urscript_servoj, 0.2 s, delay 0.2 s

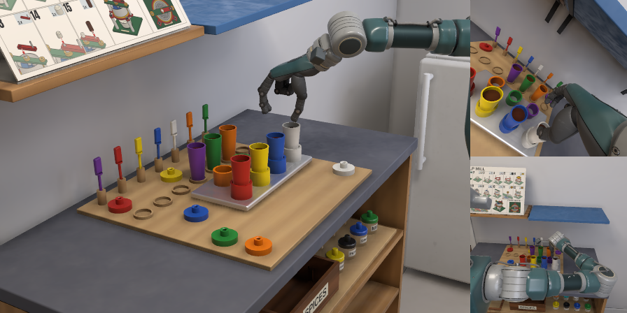R joints 49 70 -51 112 49 -57 41, 571 -284 141, 17 1 -99, 98 6 17, 50, tips 15 14 125, 24 79 126, 6 79 126, -10 40 65, -22 39 59. Torso joints 691. Base. Camera -55 961 613, 47 -79 -38, -86 -50 -2
servoj([0.8618, 1.2206, -0.8966, 1.9520, 0.8531, -0.9863, 0.7206])
rq_move(122)
set_thumb([0.015, 0.014, 0.125])
set_index([0.024, 0.079, 0.126])
set_middle([0.006, 0.079, 0.126])
set_ring([-0.010, 0.040, 0.065])
set_little([-0.022, 0.039, 0.059])
set_torso([0.691])
set_base([0.000, 0.000, 0.0000])

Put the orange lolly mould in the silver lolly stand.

servoj([0.9680, 0.9558, -0.9172, 1.6381, 0.8271, -1.0100, 0.5753])
set_thumb([0.015, 0.015, 0.125])
set_ring([-0.010, 0.040, 0.066])
set_base([0.000, 0.000, 0.0003])
